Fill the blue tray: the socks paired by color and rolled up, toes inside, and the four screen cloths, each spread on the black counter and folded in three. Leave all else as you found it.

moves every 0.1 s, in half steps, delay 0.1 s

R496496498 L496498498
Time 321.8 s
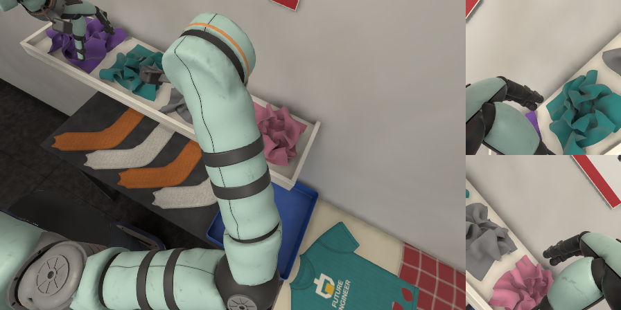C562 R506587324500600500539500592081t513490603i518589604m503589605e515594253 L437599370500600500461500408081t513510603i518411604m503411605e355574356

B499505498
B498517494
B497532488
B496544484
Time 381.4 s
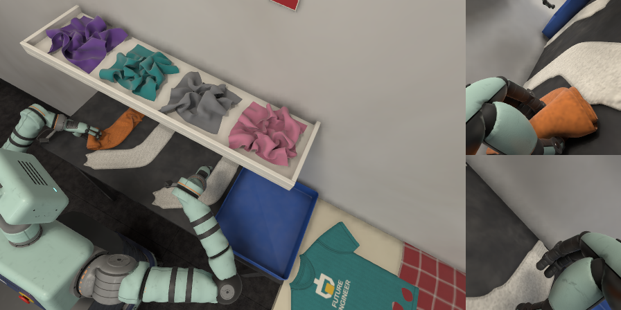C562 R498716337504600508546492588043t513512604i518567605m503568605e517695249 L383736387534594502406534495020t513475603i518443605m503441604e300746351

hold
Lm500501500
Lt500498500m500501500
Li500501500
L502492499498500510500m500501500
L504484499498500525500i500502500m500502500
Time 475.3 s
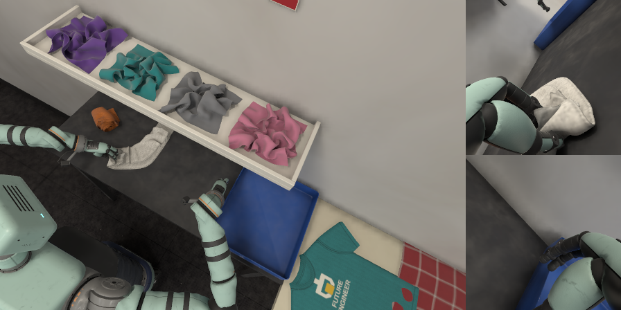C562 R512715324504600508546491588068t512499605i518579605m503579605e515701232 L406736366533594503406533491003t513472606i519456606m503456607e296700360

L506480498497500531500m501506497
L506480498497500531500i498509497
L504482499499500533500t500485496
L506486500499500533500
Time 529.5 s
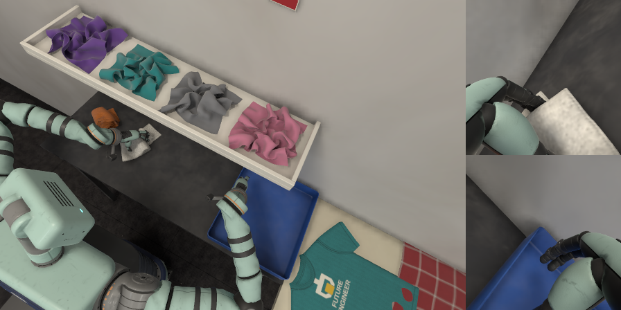C562 R530715327504600508546491588068t512499605i518579605m503579605e533701235 L429735381511599508422514439071t512502605i518421607m503416605e334676371

L505504503497500503500t500492500m500512500
L504502505t501489500i500506499m500505500
L501502502502500499500t501488500m500505500
L501502502505500496500t501488500i500505500m500505500
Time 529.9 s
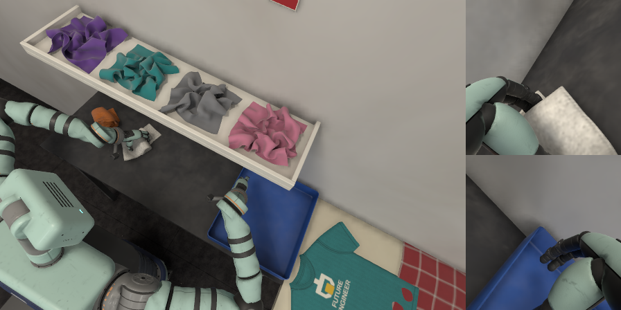C562 R530715326504600508546491588068t512499605i518579605m503579605e533701235 L430736382508599506422510438058t512498604i518426605m504428605e336675371

L501500502503500495500t501493500i500507500
L500502500503500495500t501489500i500504500m500505500
L500502500503500495500t501492500i500507500m500505500
L501502502503500495500t501488500m500505500
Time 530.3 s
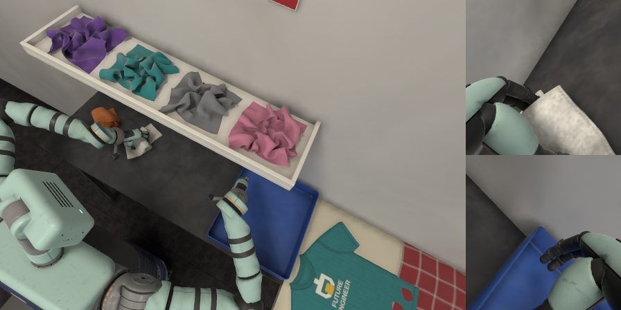C562 R530715326504600508546491588068t512499605i518579605m503579605e533701235 L431736382511599509422514439046t512491604i518432605m504433605e336676371

L501502502503500495500t501489500i500507500m500507500
L501502502503502495500t501490500i500505500
L500504503505500496500t500497500i500505500m500506500
L498502501503500497500t500497500i500506500m500505500
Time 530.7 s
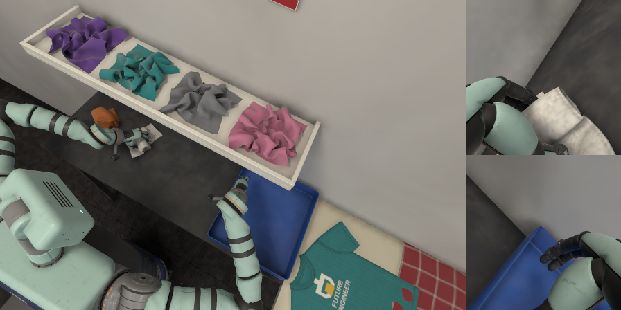C562 R530715326504600508546491588068t512499605i518579605m503579605e533701235 L431736383513599510422517439031t512482604i518439606m504439606e335677371

Lt500497500
hold
Lt501500500
Lt501496499i500505499m500503499
Lt501495499m500504499
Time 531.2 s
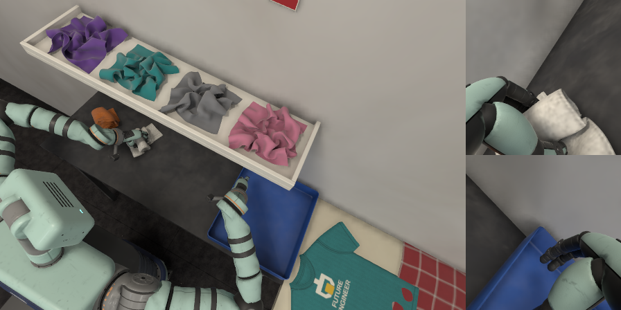C562 R530715326504600508546491588068t512499605i518579605m503579605e533701235 L431736383514598511423518439021t513479604i518446605m504445605e335678371

hold
Li500503499
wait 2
L499500498502500499500t500496500
L499498498i500502500
L497496500502500496500
